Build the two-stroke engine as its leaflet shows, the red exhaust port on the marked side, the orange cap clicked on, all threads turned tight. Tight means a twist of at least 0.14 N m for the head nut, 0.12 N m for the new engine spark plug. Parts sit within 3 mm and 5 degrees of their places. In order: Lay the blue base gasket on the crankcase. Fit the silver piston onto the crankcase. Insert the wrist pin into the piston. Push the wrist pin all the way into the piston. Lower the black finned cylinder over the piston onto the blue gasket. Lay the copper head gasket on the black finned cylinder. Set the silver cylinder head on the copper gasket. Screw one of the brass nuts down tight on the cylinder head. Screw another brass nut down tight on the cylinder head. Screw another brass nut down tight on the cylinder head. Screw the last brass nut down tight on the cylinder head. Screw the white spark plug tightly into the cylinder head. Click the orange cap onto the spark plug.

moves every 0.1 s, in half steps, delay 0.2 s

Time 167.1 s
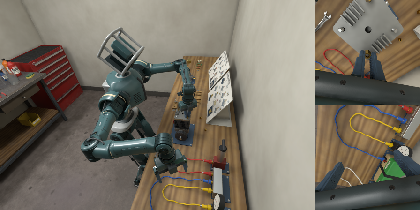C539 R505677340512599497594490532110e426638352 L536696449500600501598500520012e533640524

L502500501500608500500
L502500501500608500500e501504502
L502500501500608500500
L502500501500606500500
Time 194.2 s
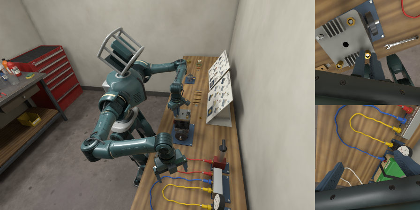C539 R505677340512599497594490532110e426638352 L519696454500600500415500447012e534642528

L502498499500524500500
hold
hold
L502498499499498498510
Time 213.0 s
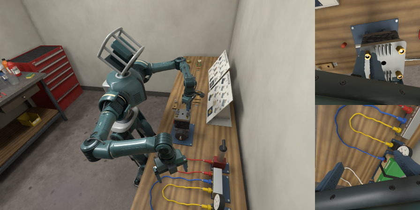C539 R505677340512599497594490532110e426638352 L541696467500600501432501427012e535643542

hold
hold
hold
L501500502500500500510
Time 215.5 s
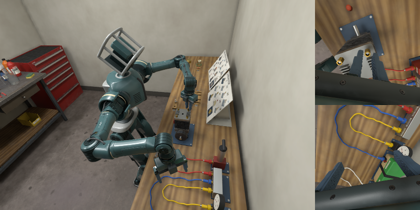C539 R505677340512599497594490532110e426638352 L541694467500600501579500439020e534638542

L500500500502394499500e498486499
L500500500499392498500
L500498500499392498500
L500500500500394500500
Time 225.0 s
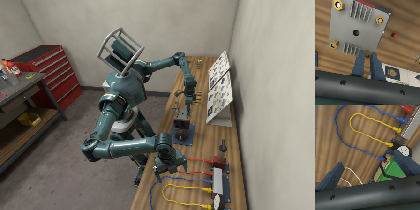C539 R505677340512599497594490532110e426638352 L541696467500600501518499598013e533633541

L501500502500570500500e501504502
L500500500500600500500
L500500500500610500500
L500500500500610500500e502508499
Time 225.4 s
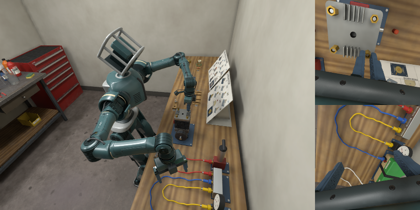C539 R505677340512599497594490532110e426638352 L541696467500600501542499591012e534634541

L501500502500610500500
L501500502500612500500
L501500502500612500500e501508498
L500500500500612500500
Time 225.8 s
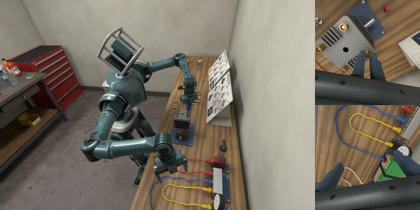C539 R505677340512599497594490532110e426638352 L541696467501600501595499531012e534636542

L500500500502612499500
L501500502502612499500e501506498
L501500502501612502500
L501500502501612502500
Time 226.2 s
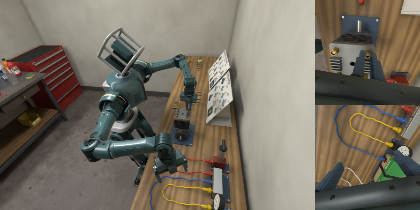C539 R505677340512599497594490532110e426638352 L541696467501600501581500442012e534639542

L501500502500612500500e501506502
L501500502500612500500
L501500502500612500500
L501500502500612500500e500502500
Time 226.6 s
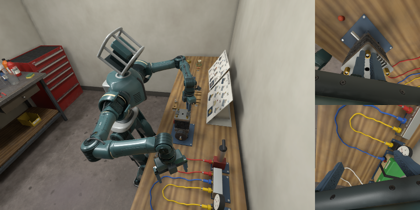C539 R505677340512599497594490532110e426638352 L541696467500600501511501401012e535641542

L501500502500612500500
L501498502500612500500
L501498502500610500500e501502496
L501498502500586500500
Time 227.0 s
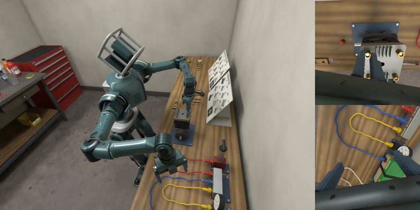C539 R505677340512599497594490532110e426638352 L541696467500600501441501419012e535641542

L501498502500542500500
hold
hold
L501498502502498499510
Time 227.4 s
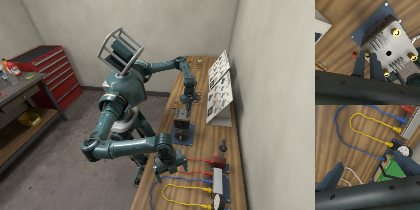C539 R505677340512599497594490532110e426638352 L541696467500600500406501467012e535642542

L501498502502498499508
hold
hold
hold
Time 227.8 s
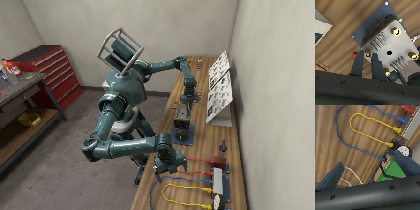C539 R505677340512599497594490532110e426638352 L541695467501600501406501467020e535642542

L499494498
L499488498500492500500
L500490500500454500500
L500496500500412500500
L500500500500392500500e499490502
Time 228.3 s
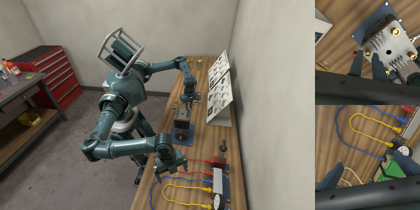C539 R505677340512599497594490532110e426638352 L541694467501600501406501465020e535641542

L500500500499388498500
L500500500499390498500
L500500500500390500500e499492502
L500500500500390500500
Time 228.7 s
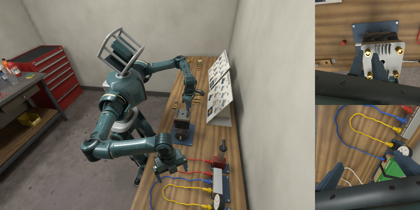C539 R505677340512599497594490532110e426638352 L541694467501600501455501411020e535640542

L500500500500388500500
L500500500500388500500e498488501
L500500500499388498500
L500500500499388498500
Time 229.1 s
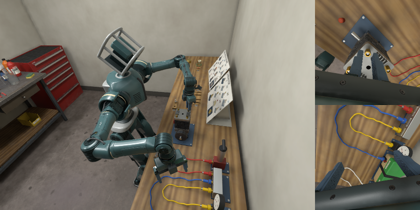C539 R505677340512599497594490532110e426638352 L541694467500600501535501406020e534639542

L500500500500388500500
L500500500500388500500e498486499
L500500500500388500500
L500500500500388500500
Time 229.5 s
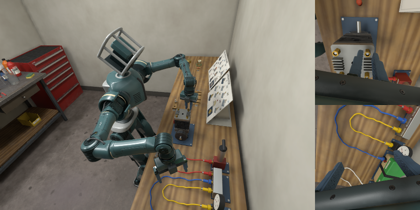C539 R505677340512599497594490532110e426638352 L541694467501600501593500464020e534637542

L500500500500388500500e498488499
L500500500500390500500
L499498498499390498500
L500500500499388498500e498488499
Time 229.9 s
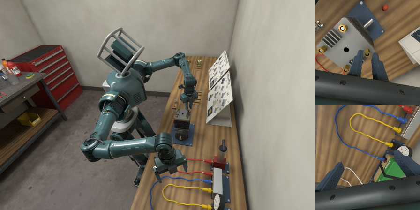C539 R505677340512599497594490532110e426638352 L541694467500600501589499545020e534634541

L500502500500394500500
L500508500500434500500
L500514500500476500500
hold
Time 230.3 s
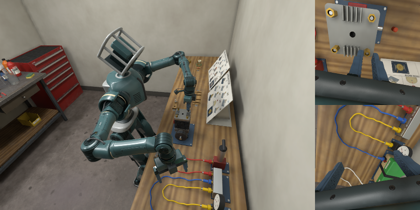C539 R505677340512599497594490532110e426638352 L541694467501600501529499596020e533632541

hold
L500500500500500500480
hold
hold
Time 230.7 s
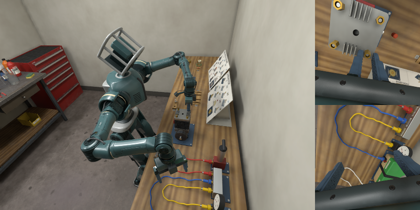C539 R505677340512599497594490532110e426638352 L541696467501600501518499598020e533632541

hold
L500500500500508500500
L500500500500546500500e500500500
L501500502500584500500
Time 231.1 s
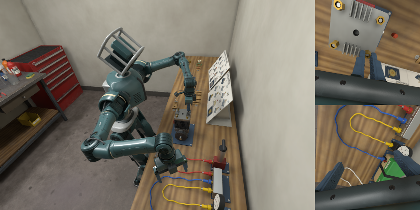C539 R505677340512599497594490532110e426638352 L541696467501600501519499598012e533633541

L501500502500602500500
L501500502501606502500e502508499
L500500500501608502500
L500500500500608500500
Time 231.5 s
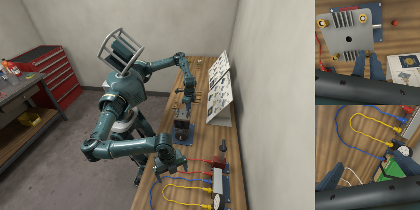C539 R505677340512599497594490532110e426638352 L541696467501600501572499569012e534634541

L501500502500606500500e501508504
L501500502500606500500
L501500502500608500500
L501500502500606500500e501506498
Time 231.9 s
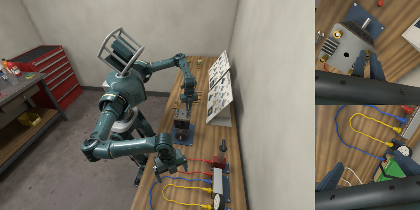C539 R505677340512599497594490532110e426638352 L541696467501600501600499495012e534637542

L501500502500606500500
L501500502502606499500
L501500502502606499500e501508498
L501500502500606500500
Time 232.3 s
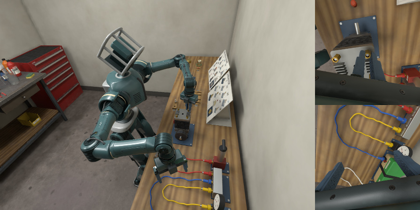C539 R505677340512599497594490532110e426638352 L541696467500600500566500425012e535639542

L501500502501606502500e500502500
L501500502501608502500
L501500502500606500500
L501500502500606500500
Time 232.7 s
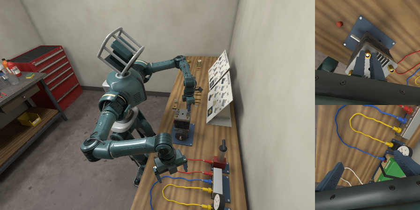C539 R505677340512599497594490532110e426638352 L541696467500600501502501400012e535640542

L501500502500606500500e500500500
L501500502500600500500
L501500502500564500500
hold
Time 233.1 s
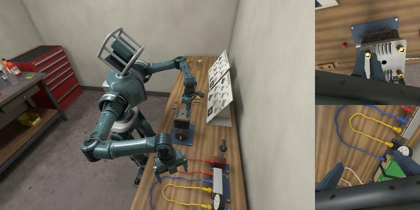C539 R505677340512599497594490532110e426638352 L541696467500600501430501429012e535641542

hold
L500500500502502499500
hold
L500500500500502500500
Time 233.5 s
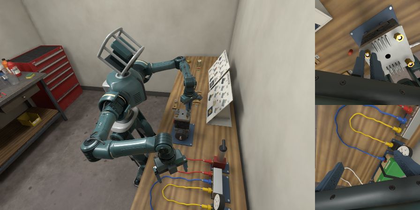C539 R505677340512599497594490532110e426638352 L541696467500600501413500450012e535642542

L500500500500502500510
L500500500500502500508
hold
hold
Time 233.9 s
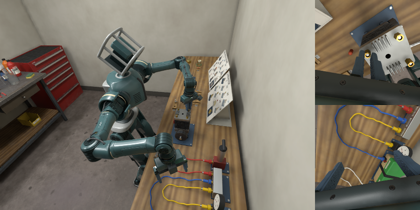C539 R505677340512599497594490532110e426638352 L541696467500600501413501451018e535642542

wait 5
L500502500
hold
hold
hold
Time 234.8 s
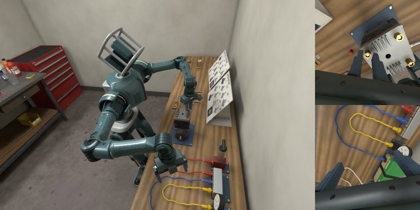C539 R505677340512599497594490532110e426638352 L541696467500600501413501451020e535642542

L500492500500498500500
L499482504500496500500
L497470518500484500500
L493466533500468500518
L489472555499446498500
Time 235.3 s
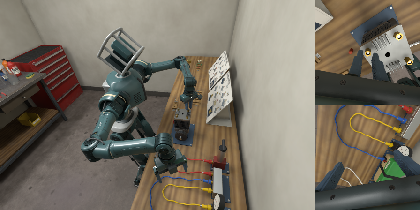C539 R505677340512599497594490532110e426638352 L541692469500600501416501446020e535640543

L488484574499430498500e486484575
L485498585500420500500e481490585
L482510589501414502500e476500584
L482518590501412502500e470508590
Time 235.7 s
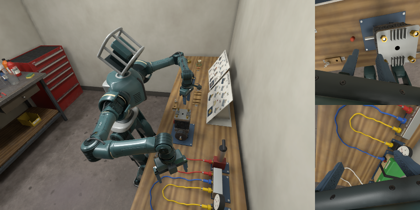C539 R505677340512599497594490532110e426638352 L538689483501600501450501413038e532637558

L482522590500412500500e464512590
L482524589500412500500e458512585
L483528590501412502500
L484534590501412502500
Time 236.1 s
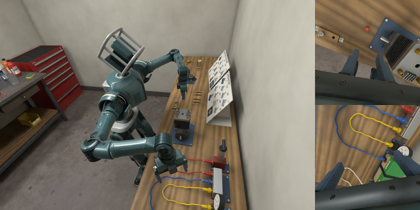C539 R505677340512599497594490532110e426638352 L534693503501600500515500401038e524639578

L484536590500412500500
L483540590500412500500
L482544589501414502500
L482550589501412502500
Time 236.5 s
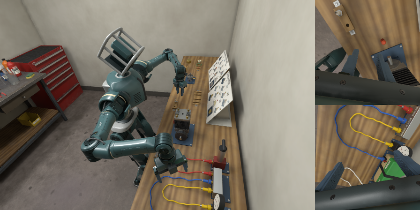C539 R505677340512599497594490532110e426638352 L530701523501600500573499431038e510645596

L484558590500412500500
L483566586502418499500
L485570577501426502500
L490570559501442502500
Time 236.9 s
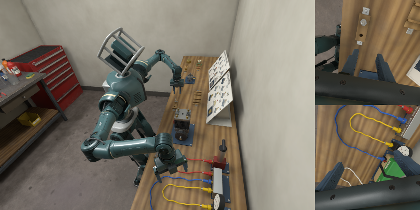C539 R505677340512599497594490532110e426638352 L527714542500600500599500489038e491650609

L492566544500456500500
L497544524500476500500
L497526511502490499500
L499512504
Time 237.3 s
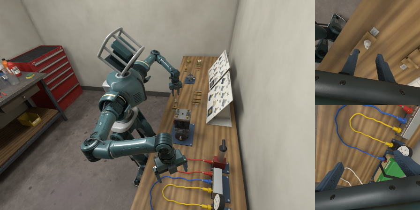C539 R505677340512599497594490532110e426638352 L525726552500600500598500522038e484651612

L500504500500500500500
hold
hold
L501502498
L501506498
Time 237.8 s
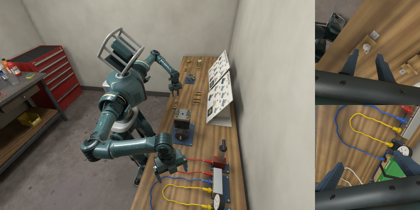C539 R505677340512599497594490532110e426638352 L524729553500600500597500524038e483652612

L501512496500498500500
L498518494
L499534496
L499548498
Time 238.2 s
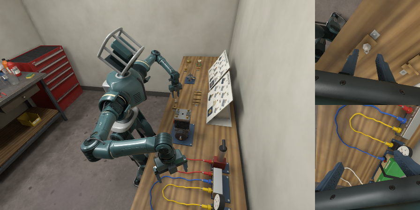C539 R505677340512599497594490532110e426638352 L525730552500600500597500525038e484652611

L499552498
L500548500
L500536500
L500520500
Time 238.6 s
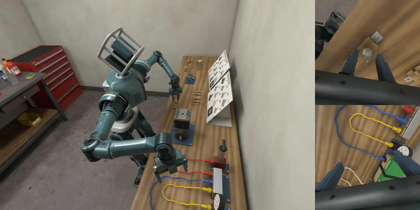C539 R505677340512599497594490532110e426638352 L524742551500600500597500525038e489654609

L500508500
hold
hold
L500500500502500499495
